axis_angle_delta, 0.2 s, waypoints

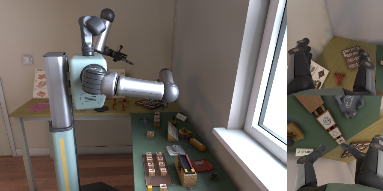R 530 118 107, 12 43 -89, -69 68 24, 39, tips 0 -33 144, 23 98 133, 0 24 144, -23 98 133. L 401 567 391, 87 28 -40, 21 -95 -23, 126, tips 0 76 145, 23 -74 147, 0 -74 147, -23 -74 147. Base. Camera 34 -1100 627, 28 91 -31, 96 -29 2

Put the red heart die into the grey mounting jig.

right position: 0.7 2.4 -1.3; rotation: -0.37 -0.35 0.86 16.3; gripper: 5.6; thumb: 0.0 -0.5 0.1; index: 0.0 0.4 -0.4; middle: 0.0 1.2 0.2; ring: 0.0 0.4 -0.4
left position: 0.0 0.0 0.0; rotation: 0.31 0.14 -0.94 0.1
base: 0.0 0.0 0.0
